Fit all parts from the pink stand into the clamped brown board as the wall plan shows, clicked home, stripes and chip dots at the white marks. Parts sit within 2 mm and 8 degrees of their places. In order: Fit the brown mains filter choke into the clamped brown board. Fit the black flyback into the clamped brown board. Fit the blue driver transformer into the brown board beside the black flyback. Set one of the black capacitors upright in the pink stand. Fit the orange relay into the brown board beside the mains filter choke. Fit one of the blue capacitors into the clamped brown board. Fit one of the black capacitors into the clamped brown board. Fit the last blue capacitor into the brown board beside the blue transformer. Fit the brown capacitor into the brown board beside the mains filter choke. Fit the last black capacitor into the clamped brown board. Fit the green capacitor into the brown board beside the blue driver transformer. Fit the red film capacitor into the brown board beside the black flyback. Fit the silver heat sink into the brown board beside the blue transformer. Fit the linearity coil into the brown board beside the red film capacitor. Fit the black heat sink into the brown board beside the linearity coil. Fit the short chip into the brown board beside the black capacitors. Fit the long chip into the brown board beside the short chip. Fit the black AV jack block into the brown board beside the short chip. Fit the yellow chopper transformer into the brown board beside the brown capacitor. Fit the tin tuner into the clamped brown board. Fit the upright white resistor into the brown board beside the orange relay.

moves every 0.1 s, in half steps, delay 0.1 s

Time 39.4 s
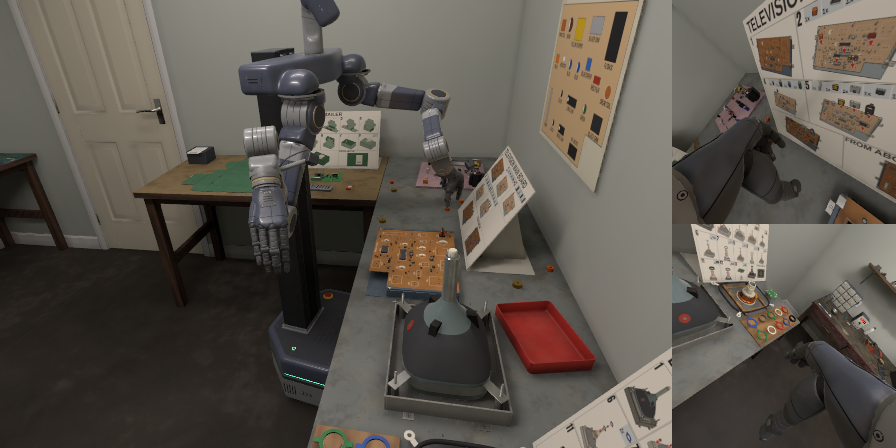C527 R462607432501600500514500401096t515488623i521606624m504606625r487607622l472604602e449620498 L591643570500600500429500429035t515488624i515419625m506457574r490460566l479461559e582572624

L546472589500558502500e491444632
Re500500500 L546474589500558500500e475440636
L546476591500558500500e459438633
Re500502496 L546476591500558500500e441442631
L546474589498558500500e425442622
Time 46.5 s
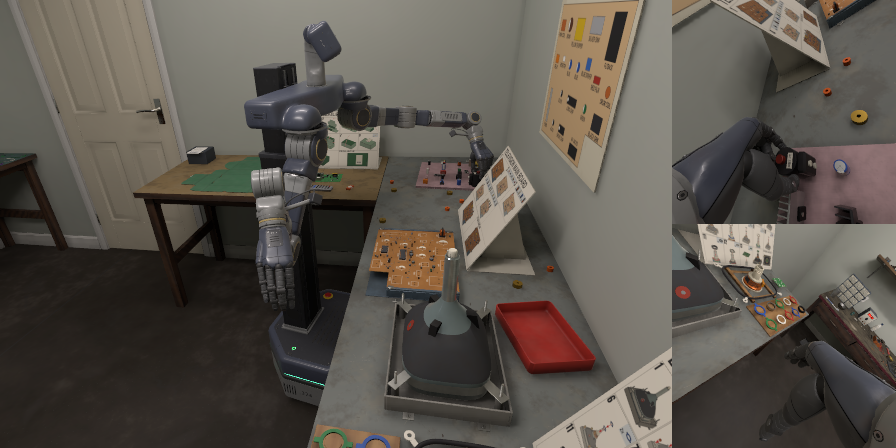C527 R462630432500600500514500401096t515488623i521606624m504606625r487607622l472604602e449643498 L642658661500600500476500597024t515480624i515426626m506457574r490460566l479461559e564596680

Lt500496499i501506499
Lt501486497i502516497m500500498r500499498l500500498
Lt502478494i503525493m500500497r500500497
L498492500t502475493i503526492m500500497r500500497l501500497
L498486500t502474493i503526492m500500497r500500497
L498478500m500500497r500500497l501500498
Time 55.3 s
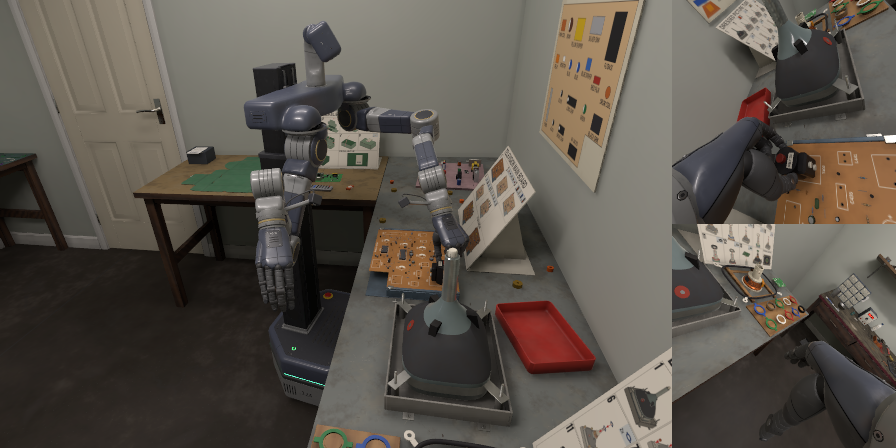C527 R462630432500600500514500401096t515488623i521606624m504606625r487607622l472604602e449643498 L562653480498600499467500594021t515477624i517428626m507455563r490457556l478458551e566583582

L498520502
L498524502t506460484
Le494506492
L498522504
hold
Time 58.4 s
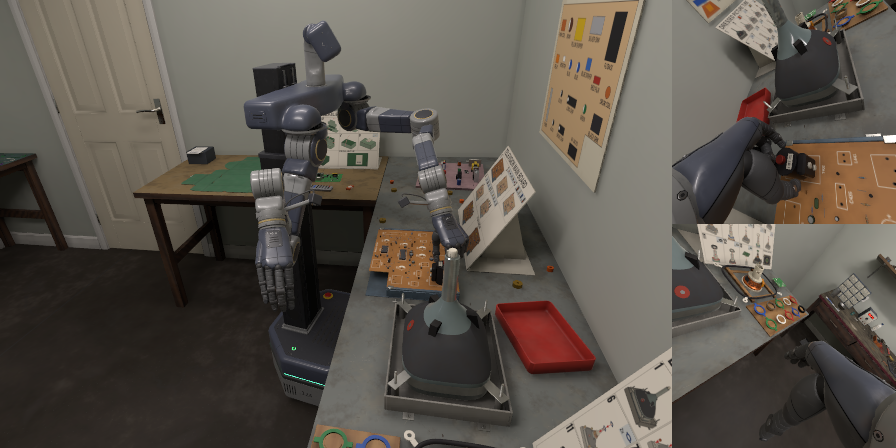C527 R462630432500600500514500401096t515488623i521606624m504606625r487607622l472604602e449643498 L562653480498600499467500594034t515487624i515420626m507456573r490459562l478461558e565582582

L498488502m500500501r500500502l501500501
L498478502r500500502
L500472504r500500502
L500474504
hold
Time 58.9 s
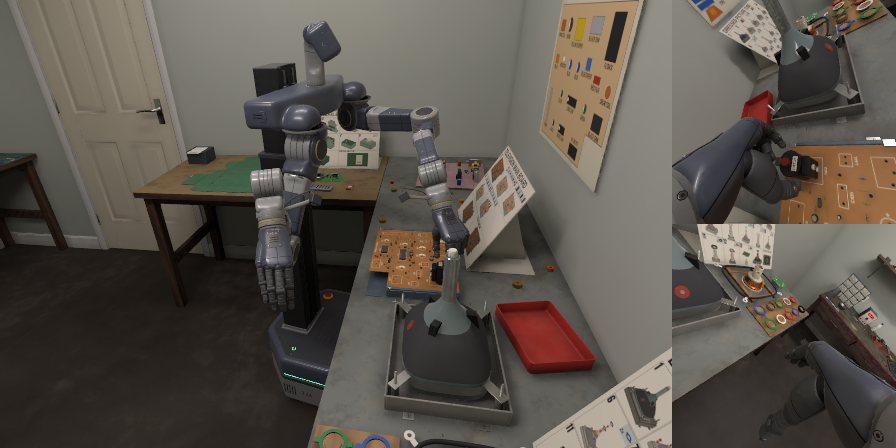C527 R462630432500600500514500401096t515488623i521606624m504606625r487607622l472604602e449643498 L562648480498600499467500594034t515487624i515420626m507456574r490459565l479461559e566580582

L498496502
hold
hold
L502486514t500495500i500505500
L505474530500502500500e518474522
L513476556500506500500i500505500
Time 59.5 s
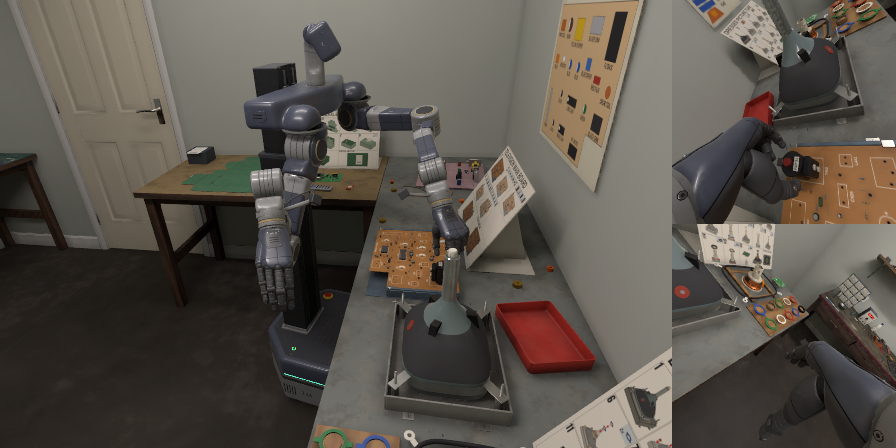C527 R462631432500600500514500401096t515488623i521606624m504606625r487607622l472604602e449643498 L562646481498600499467500594032t515486624i516421626m507456574r490459565l479461559e567579583

L516484580500508500500t500496500i500505500
L522490596500508500500t500496500e548480587
L524494605500510500500t500496500e542478591
L524498609500510500500i500504499e536482597
L524502611500510500500t500488498i501514497m500500498r500500499l500500499e530492603
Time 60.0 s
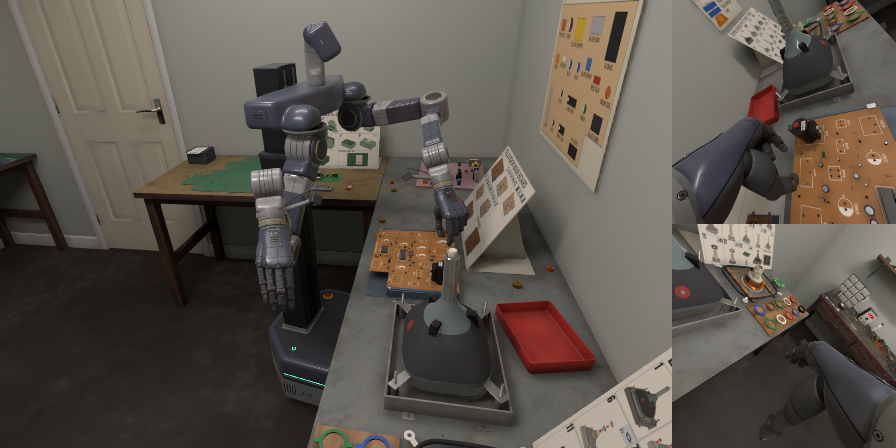C527 R462630432500600500514500401096t515488623i521606624m504606625r487607622l472604602e449643498 L567642503498600499474501597022t515479624i516428626m507456574r490459565l479461559e578571604

L524502609502510500500t500497499i500504499m499500500r500500501l500500501e522496602
L522504608502510500500t500502501i499496501e514498604
L524506609500510500500m500500501e506500608
L524506609500510500500e498506610
L524506609502510500500l500500499e490510610
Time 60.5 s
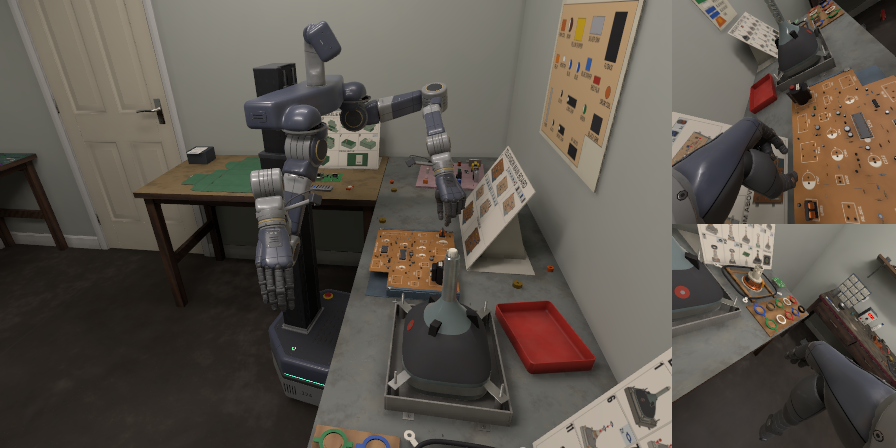C527 R462630432500600500514500401096t515488623i521606624m504606625r487607622l472604602e449643498 L574643532499600499483501598018t515477625i515431625m506456574r490459566l479461560e583569633

L524508609502510502500e480510606
L524508609500510502500e472520603
L524508607500510500500e464526603
L524510607500510500500e456528597
L524510609502510500500e448536591
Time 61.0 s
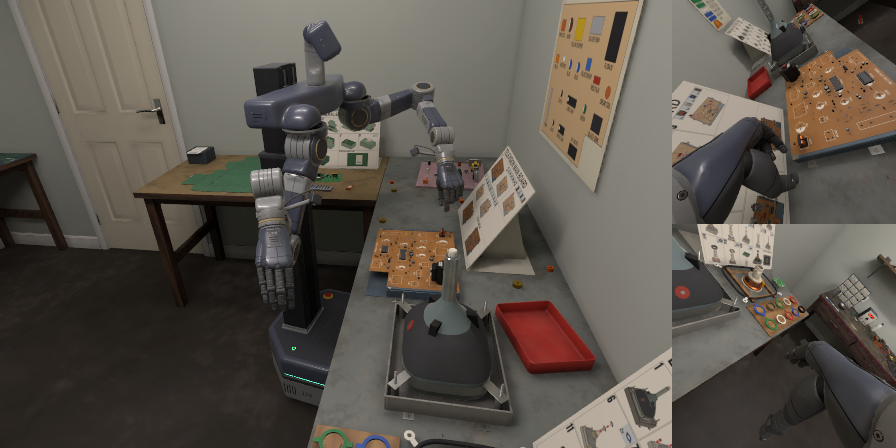C527 R462630432500600500514500401096t515488623i521606624m504606625r487607622l472604602e449643498 L581646562499600499492501600020t515478625i515430625m506456574r490459566l478461559e577573664

L524510607500510500500e440536589
L522510606500512500500e438534577
L524510607502512500500e439530565
L524512607502510500500e439530555
L526512607502510500500e441526547
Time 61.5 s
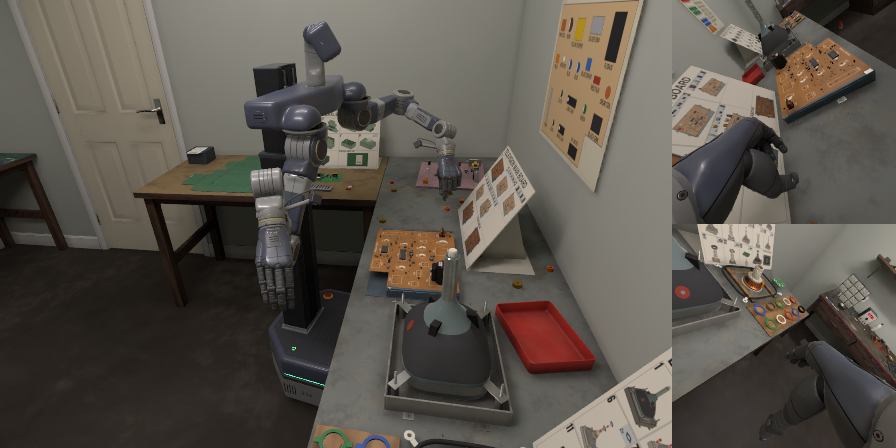C527 R462630432500600500514500401096t515488623i521606624m504606625r487607622l472604602e449643498 L588649592499600499502501600020t515478625i515430625m506456574r490459566l478461559e560583687

L526514607502510498500e445524537
L524514607500510500500e453516529
L524514607500510500500e460510523
L524514607502510500500e466514517
L524514605502510500500e474512511
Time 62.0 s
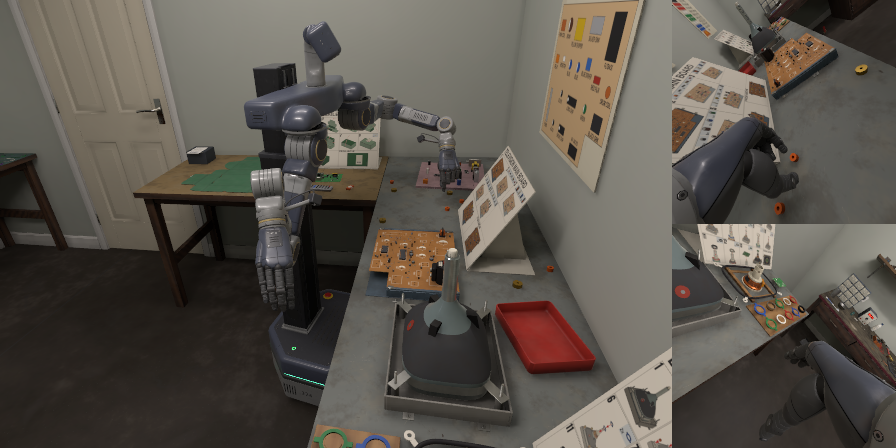C527 R462630432500600500514500401096t515488623i521606624m504606625r487607622l472604602e449644498 L595652621499600499511501599020t515478625i515430625m506456574r490459566l478461559e545589697

L524516605502510500500e482508508
L524516605502510500500e490506504
L524518605502510500500e498504500
L522518602502510498500e508506496
L520518592500510500500e512508492
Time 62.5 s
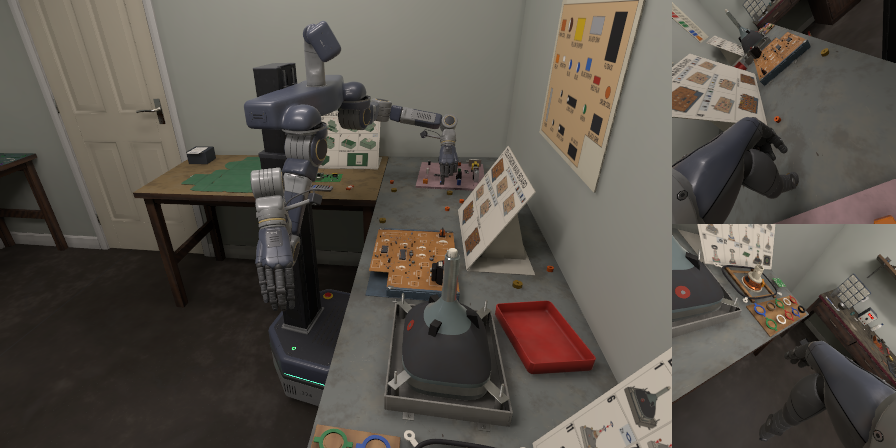C527 R462630432500600500514500401096t515488623i521606624m504606625r487607622l472604602e449643498 L602657651499600499520501598020t515478625i515430625m506456574r490459566l478461559e540592699

L518518580500508500500e516504490
L513518560502506500500
L509516542
L505518524502502498500
L500520510
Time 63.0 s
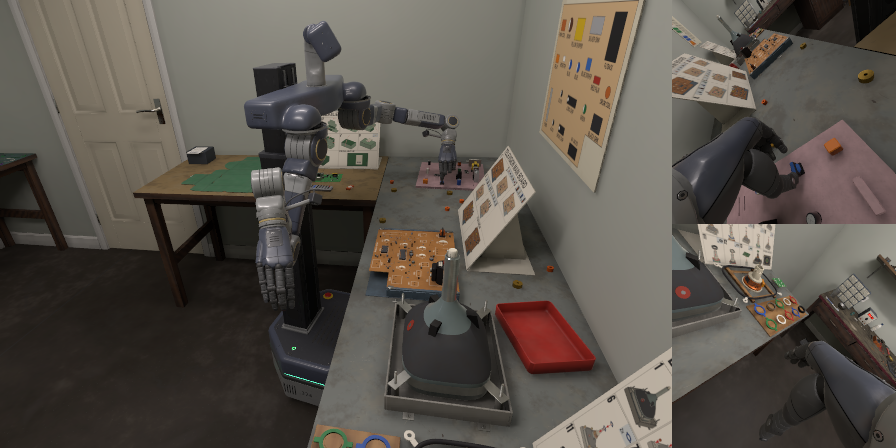C527 R462630432500600500514500401096t515488623i521606624m504606625r487607622l472604602e449643498 L606662670499600499526501597020t515478625i515430625m506456574r490459566l478461559e544594697

L498518502
L500514498
hold
L498500500
hold
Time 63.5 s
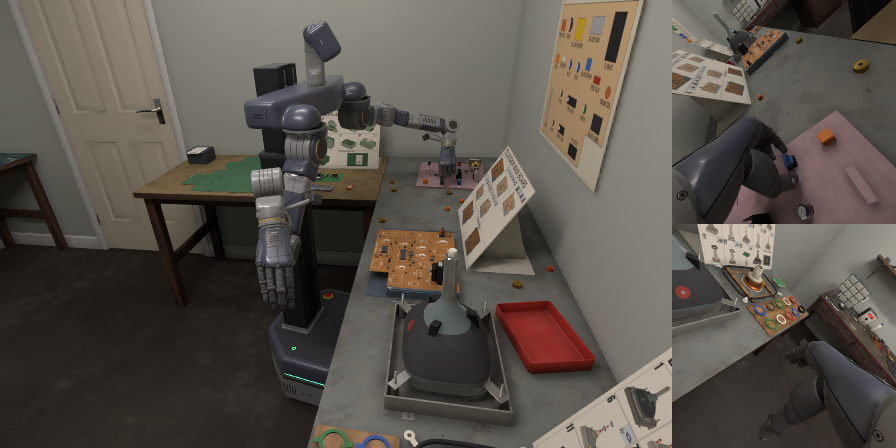C527 R462630432500600500514500401096t515488623i521606624m504606625r487607622l472604602e449643498 L607667671500600500527500596020t515478625i515430625m506456574r490459566l478461559e545596696

hold
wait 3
L500500498
L500500496
hold
hold
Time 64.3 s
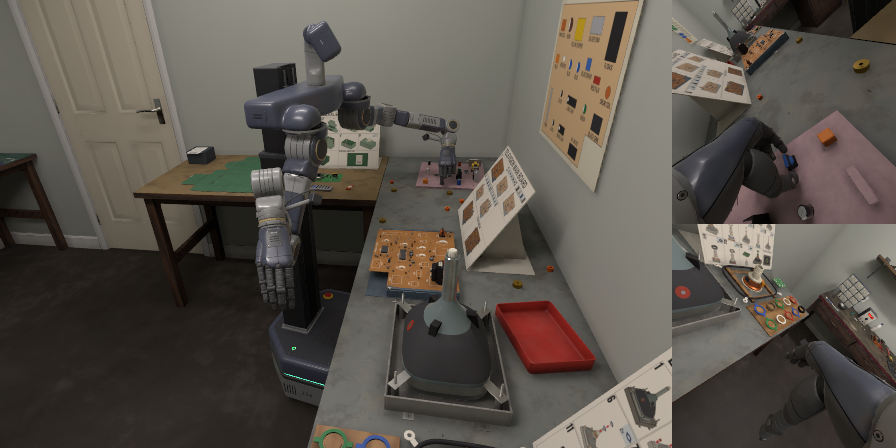C527 R462630432500600500514500401096t515488623i521606624m504606625r487607622l472604602e449643498 L607667671500600500527500596020t515478625i515430625m506456574r490459566l478461559e545596696

hold
Lt500493500i500505500
hold
Lt500493500i500506500
Lt500494500i500506500
Lt500494500i501506500
